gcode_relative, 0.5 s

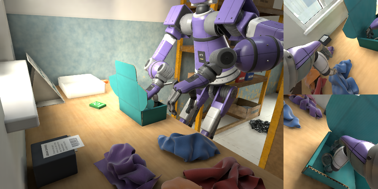R 451 46 776, 3 0 -100, 100 1 3, 63, tips 15 7 124, 21 86 126, 4 85 125, -13 86 121. L 490 298 893, 9 -4 -100, -92 37 -10, 44, tips 15 -18 124, 21 -77 125, 4 -77 125, -12 -77 122. Base. Camera 932 722 1155, -51 -79 -33, -84 54 2

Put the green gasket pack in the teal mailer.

T1 G91 G1 X-17.1 Y-29.7 Z86.1 A0.3 B-0.9 C3.3 S66.2
T1 M100 (thumb) -0.1 -1.1 0.0
T1 M100 (index) 0.0 2.0 0.0
T1 M100 (middle) 0.0 2.3 0.0
T1 M100 (ring) 0.0 2.0 0.0
T2 G91 G1 X0.0 Y0.0 Z0.0 A0.0 B0.0 C0.0 S44.2
